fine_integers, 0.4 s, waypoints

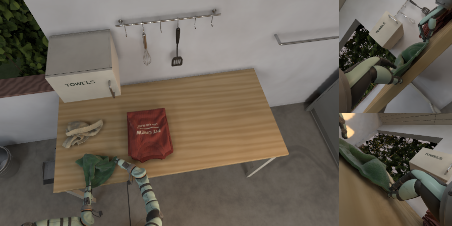R 605 -87 821, 51 54 -67, 46 48 75, 0, tips 13 31 105, 19 43 106, 4 33 102. L 459 84 805, 71 0 -71, -71 0 -71, 16, tips 13 -35 106, 18 -82 105, 3 -46 106. Base. Camera 122 -360 2335, 46 -7 -89, -16 -99 0
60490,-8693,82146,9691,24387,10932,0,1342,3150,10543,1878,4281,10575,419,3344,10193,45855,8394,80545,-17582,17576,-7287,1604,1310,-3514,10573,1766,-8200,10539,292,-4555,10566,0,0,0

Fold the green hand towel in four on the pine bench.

60488,-8701,82146,9692,24391,10931,0,1798,7060,8174,1337,1553,8968,419,2770,9839,45934,8396,80526,-17587,17577,-7293,0,1783,-7445,8261,1663,-5214,10428,413,-2818,9782,11,0,0
